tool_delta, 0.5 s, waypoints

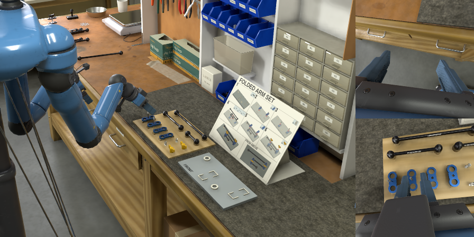R -121 1088 2043, 59 74 32, 52 -4 -85, 24. L -443 1091 2212, 27 81 52, 52 33 -78, 94. Base. Camera 1192, 0 48 87, 100 0 0

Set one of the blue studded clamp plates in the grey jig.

R503494504499500507500 L500500500 B500500500
